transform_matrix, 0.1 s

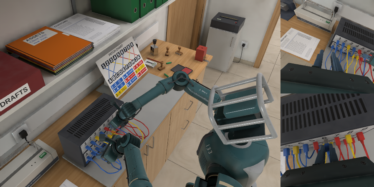R 625 -32 164, 52 -9 -85, -17 -99 1, 14. L 553 202 254, 71 2 -71, 4 -100 1, 25. Base. Camera 145 698 1150, 30 -69 -66, -92 -40 0
right matrix: 0.836 -0.166 0.523 0.625 -0.137 -0.986 -0.094 -0.032 0.531 0.007 -0.847 0.164; gripper: 0.014
left matrix: 0.705 0.043 0.708 0.553 0.036 -0.999 0.025 0.202 0.709 0.008 -0.706 0.254; gripper: 0.025
base: 0.000 0.000 0.000

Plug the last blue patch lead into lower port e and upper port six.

right matrix: 0.836 -0.166 0.524 0.631 -0.138 -0.986 -0.093 -0.033 0.532 0.006 -0.847 0.164; gripper: 0.000
left matrix: 0.705 0.043 0.708 0.553 0.036 -0.999 0.025 0.202 0.709 0.008 -0.705 0.254
